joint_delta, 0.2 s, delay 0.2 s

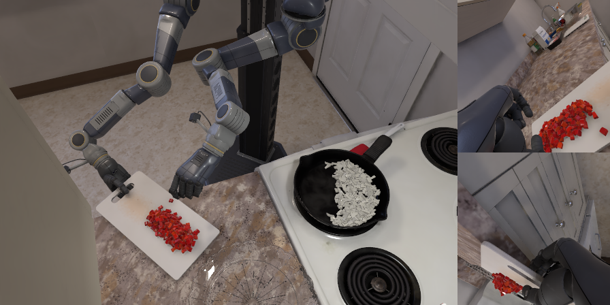R joints -4 64 89 26 -10 -89 66, 672 -85 913, 26 93 26, 7 25 -97, 15, tips 15 31 125, 21 61 126, 4 62 126, -12 62 122, -28 64 109. L joints -50 71 79 91 -23 -62 -61, 648 126 1024, 40 -3 -92, -89 25 -39, 17, tips 17 -24 106, 17 -68 107, 6 -43 74, -10 -41 66, -21 -39 59. Torso joints 589. Camera 1016 470 1829, -53 -30 -79, -46 89 -3

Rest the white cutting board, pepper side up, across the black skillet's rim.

R498500500503500499500487t500508500i500495499m500496500r500491500l500491500 L537480530626554444459496t500499500i500501500m500499500r500501500l500501500
